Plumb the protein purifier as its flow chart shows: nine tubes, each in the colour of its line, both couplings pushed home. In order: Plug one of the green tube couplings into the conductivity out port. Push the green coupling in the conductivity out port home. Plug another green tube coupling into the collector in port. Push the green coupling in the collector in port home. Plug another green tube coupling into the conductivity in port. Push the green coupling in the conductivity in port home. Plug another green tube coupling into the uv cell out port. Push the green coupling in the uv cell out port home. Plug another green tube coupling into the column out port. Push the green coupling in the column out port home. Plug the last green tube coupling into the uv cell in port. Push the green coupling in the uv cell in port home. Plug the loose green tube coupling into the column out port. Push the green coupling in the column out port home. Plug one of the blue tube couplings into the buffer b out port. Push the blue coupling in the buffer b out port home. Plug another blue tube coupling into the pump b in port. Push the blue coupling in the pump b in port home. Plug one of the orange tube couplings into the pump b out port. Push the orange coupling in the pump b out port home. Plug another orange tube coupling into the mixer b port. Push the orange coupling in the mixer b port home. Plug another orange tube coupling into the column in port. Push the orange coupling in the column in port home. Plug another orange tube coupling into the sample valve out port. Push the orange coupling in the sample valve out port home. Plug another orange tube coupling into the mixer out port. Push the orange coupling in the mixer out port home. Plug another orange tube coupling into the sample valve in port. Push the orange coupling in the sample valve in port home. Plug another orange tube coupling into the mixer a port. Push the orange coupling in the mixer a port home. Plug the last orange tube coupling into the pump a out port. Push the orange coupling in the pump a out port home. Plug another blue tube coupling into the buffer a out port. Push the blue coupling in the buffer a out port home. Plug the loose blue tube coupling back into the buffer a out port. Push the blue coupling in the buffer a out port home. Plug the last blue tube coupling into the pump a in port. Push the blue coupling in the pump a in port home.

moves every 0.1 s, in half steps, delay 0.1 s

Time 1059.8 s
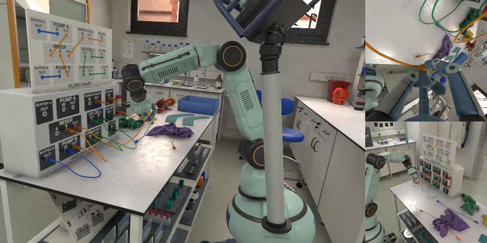C515 R466567503509574567509433573018t500528603i511498642m489498642e543498471

R463466503499448501500
R460470503499448501500
R458472503499450501500
R455474503499450501500
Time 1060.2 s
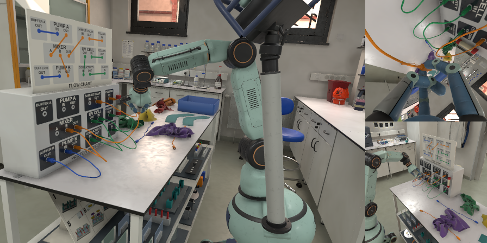C515 R457559503484575565481433572018t500528602i511498642m489498642e552495472

R452480503499450501500
R448482504499448501500
R445486507499448499500
R442490507497450500500
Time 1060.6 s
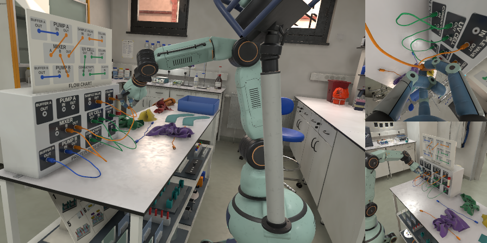C515 R445554503458575552453434558018t500528602i511498642m489498641e556493473

R438494508499450501500
R438498508499452501500
R436502512499454501500
R436506515499458501500
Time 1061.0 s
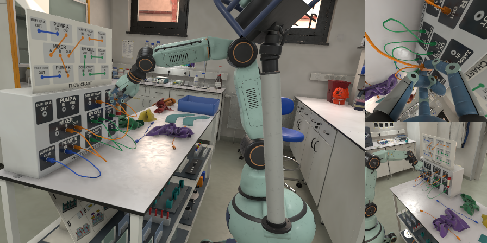C515 R431552505443575533435434538018t500528602i511498642m489498641e551495475

R435510517499464501500
R438512517499470501500
R448514515500482500500
R459512512
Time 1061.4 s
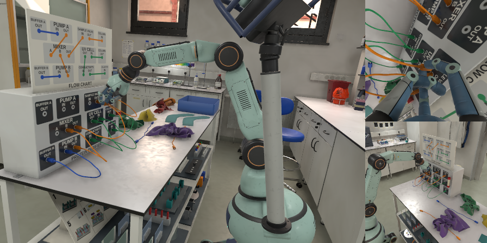C515 R419554507437576519428434522018t500528602i511498642m489498641e542499477

R476508507
hold
hold
hold
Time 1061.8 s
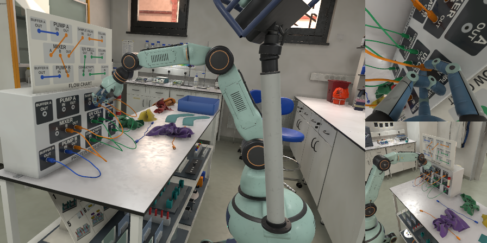C515 R413556509437576517427434520018t500528603i511498642m489498641e537502479

hold
R497498500499500496500
R497498500496502490500
R496500499494502486500
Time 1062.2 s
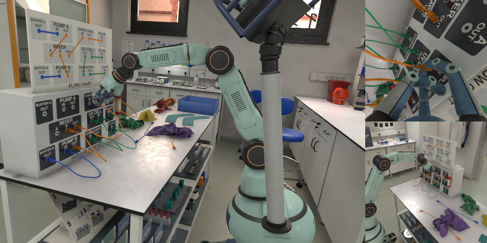C515 R413556509437576517427435520018t500528602i511498642m489498641e536502479

R496498499497502486500
R496498501497502486500
R497498500496502487500
R497500500496502487500
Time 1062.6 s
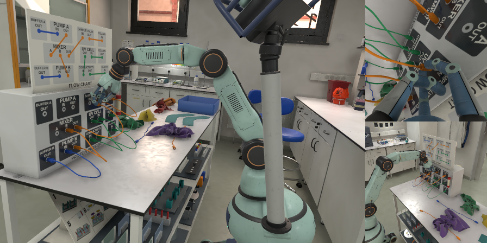C515 R412555509447583515420445524018t500528602i511498642m489498641e529507480

R497498500496502487500
R497498500497500491500
R496500501
R484500504
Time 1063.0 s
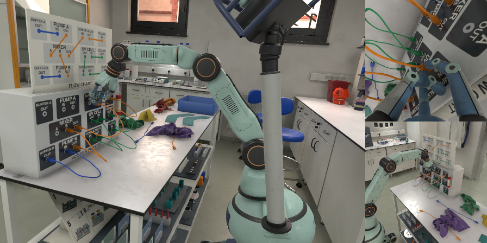C515 R412555509453587513416451525018t500528603i511498642m489498641e525509481

R472500508
R470500510
R474496508
R483494506
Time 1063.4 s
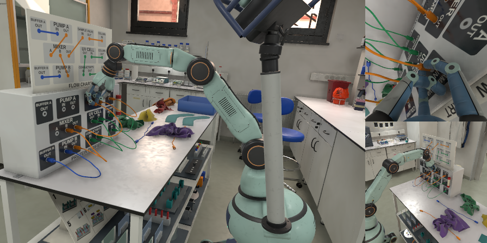C515 R408555510454588513416452525019t500528602i511495641m488495640e520514482

R486498503
Rt500501500
R491500503t500502497
R500500500t500501491
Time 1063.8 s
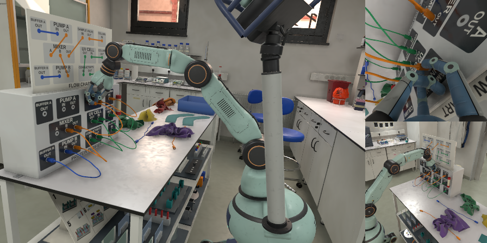C515 R406555510453588513416452525020t500527603i511492640m488492639e518516483

R506500497t500500493
R506500497t500499495
R504498499t500500503i481501490
hold
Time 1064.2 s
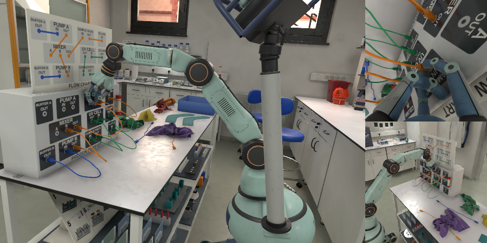C515 R407555510453587513416451525019t500527595i511494641m488495640e520514482

hold
hold
Rt500501504i503503501m499503500
Ri512507500m490506498
Ri510506499
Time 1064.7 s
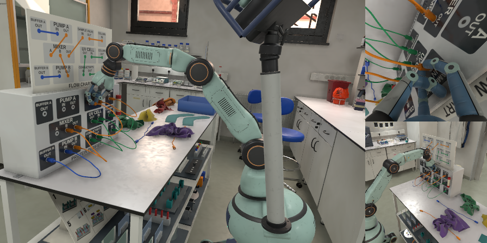C515 R407555510453587513416452525019t500528600i511495641m488495641e520514482

Ri512508501m488508500
Rt500500499i504508504m496508505
Ri498507505m504506505
Rt500499500i495504504m507504504
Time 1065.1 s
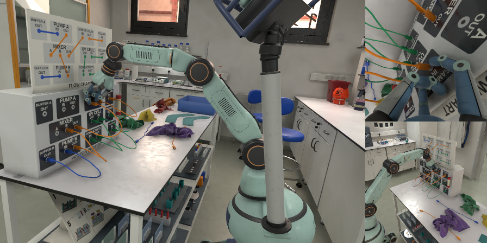C515 R407555510453587513416451525034t500529602i523504642m477504641e520514482

Ri495502502m505502503
Rt500500501i492503502
Ri491504502m501501503
Ri491504501m501502502
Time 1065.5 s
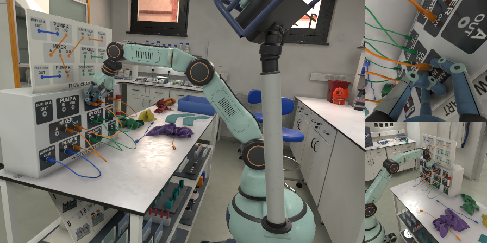C515 R408555510453587513416451525028t500528602i516509647m483508646e520514482

Ri495504500m501501500
R499496501i499503500
R504474499i502501500m499500500
R511454497t500499500i504500500
